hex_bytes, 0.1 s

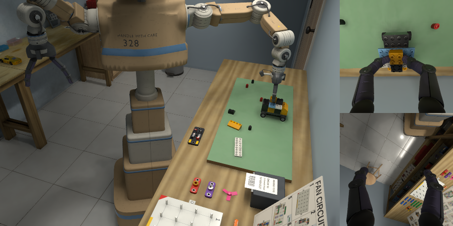R -432 488 908, 0 100 0, 99 0 16, 126, tips 0 -74 146, 0 74 147. L 535 767 1256, 5 100 -6, 36 4 93, 25, tips 0 20 145, 0 -21 146. Base. Camera 892, 0 57 82, 100 0 0

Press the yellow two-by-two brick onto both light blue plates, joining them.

8008008008008008000008008008008008008008047FD814800800800EB9800800800800800800800800800
